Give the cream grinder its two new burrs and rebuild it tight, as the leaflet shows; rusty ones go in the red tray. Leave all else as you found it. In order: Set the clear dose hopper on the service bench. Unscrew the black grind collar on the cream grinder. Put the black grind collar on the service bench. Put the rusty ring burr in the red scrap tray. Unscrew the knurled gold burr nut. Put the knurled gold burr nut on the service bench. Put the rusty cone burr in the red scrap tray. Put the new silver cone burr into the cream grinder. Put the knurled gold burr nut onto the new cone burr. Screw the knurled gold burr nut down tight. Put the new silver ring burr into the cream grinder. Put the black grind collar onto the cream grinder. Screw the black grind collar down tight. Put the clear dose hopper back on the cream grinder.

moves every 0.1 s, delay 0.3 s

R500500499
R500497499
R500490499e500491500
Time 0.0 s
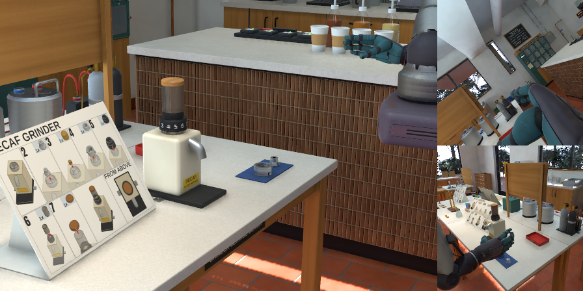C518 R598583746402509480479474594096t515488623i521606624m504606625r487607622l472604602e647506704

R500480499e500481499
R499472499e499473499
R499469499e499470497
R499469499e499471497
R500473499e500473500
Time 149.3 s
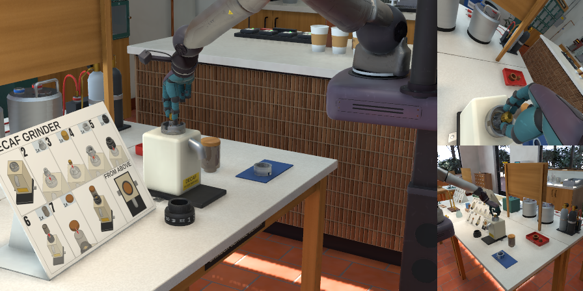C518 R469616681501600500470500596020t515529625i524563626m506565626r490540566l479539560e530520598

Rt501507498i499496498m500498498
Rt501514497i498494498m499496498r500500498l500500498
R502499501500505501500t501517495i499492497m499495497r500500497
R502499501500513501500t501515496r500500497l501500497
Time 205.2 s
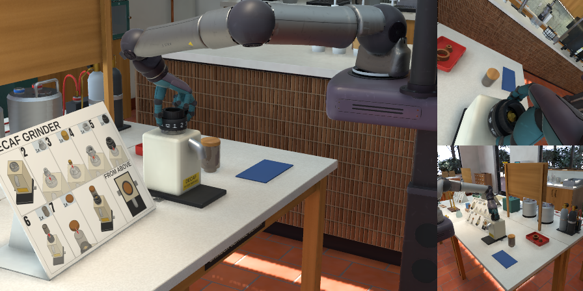C518 R468619681499600501585500552067t513505624i524587626m506588625r490542556l478542551e514548610

R502500501499567501500e495467560
R502500500499567501500
R501500500499568501500
R501500500499568501500t504523498
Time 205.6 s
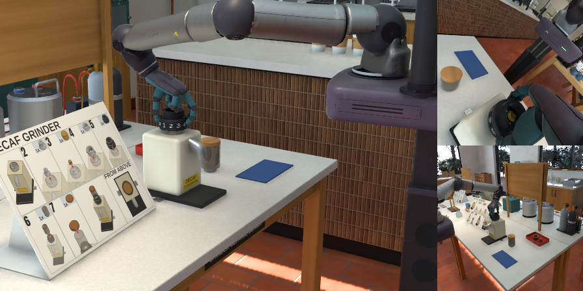C518 R469619681500600501597500476067t514505624i524587626m506588625r490543556l478542551e507545631

R501500500499568502500
R501500501500568502500
R501500501500568501500
R501499501501568501500
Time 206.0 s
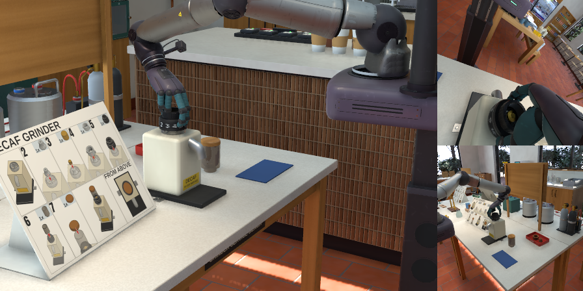C518 R469619681501600501551500414067t514505624i524587626m506588625r490543556l478542551e507536644

R502499501501568501500
R502499501501567501500e515472468
R502499501501567501500
R502499501501567500500t500523498m500488498
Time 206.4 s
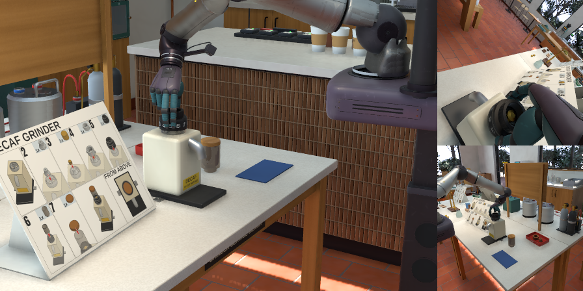C518 R468619681501600500475500403067t516506624i524588626m506588625r490543556l478542551e510526642

R502499501501565500500e520482454
R502500501501553500500
R502500501501538500500t500517499i499492500m500491499
R502500501501522500500t500506500i500497500m500497500
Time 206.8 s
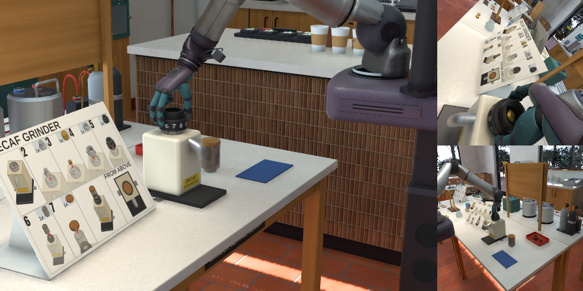C518 R468619681500600500413500450067t516505624i524588626m506588625r490543556l478542551e516517631

R502500501501511500500t500499500i500501500m500501500
Rt500497500i500503500m500503500
Rt500495500i500505500m500504500
Rt500490500i499510500m500509500r500498504l501498502
